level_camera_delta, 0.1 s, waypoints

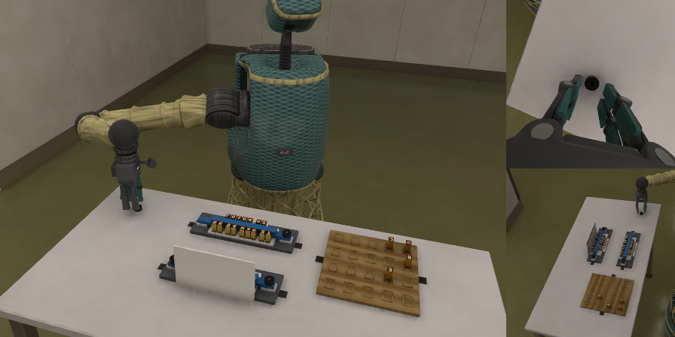R -364 787 1184, 0 100 -1, -1 -1 -100, 38. Base. Camera 1703, 1 49 87, 100 -2 0

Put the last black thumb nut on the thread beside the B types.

R500510500500502500501 B500500500
